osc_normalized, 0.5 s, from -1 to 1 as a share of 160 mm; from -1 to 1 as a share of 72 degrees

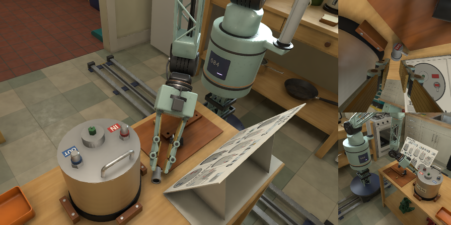R 764 271 66, 63 43 -65, -69 70 -21, 27. Camera 1094 581 720, -54 -49 -69, -73 68 9

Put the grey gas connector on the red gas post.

[0.006, 0.001, -0.012, 0.007, -0.002, -0.002, 0.69]
